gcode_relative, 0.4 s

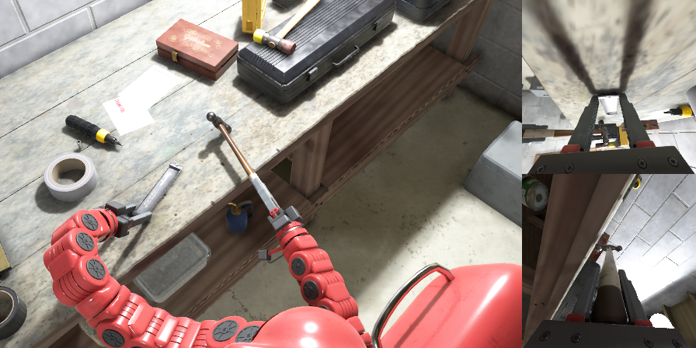R 565 430 48, 62 78 3, -37 27 89, 30. L 396 673 15, 71 -3 -70, 5 100 1, 35. Camera -78 172 1045, 55 22 -81, 40 -92 2

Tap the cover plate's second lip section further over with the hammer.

T1 G91 G1 X7.4 Y-5.2 Z2.4 A12.3 B14.6 C-0.1 S0.0
T2 G91 G1 X0.0 Y0.0 Z0.0 A0.0 B0.0 C0.0 S25.4
